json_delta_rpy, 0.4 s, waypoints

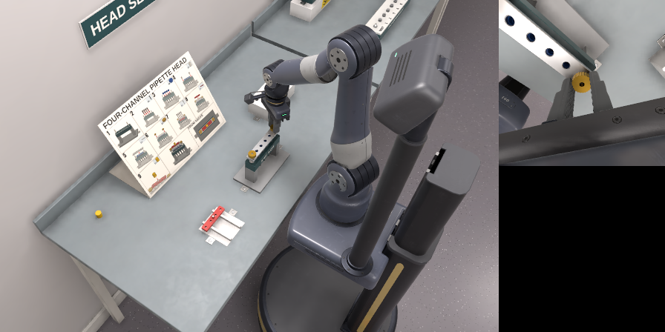R 374 -103 152, 0 0 -100, 85 -52 0, 23. Base. Camera -111 793 1262, 33 -51 -79, -84 -55 1

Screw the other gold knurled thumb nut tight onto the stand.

{"arm": {"position": {"x": 0.3, "y": 0.2, "z": -1.3}, "rotation": {"roll": -0.3, "pitch": -0.5, "yaw": -51.1}, "grip": 0.00}}
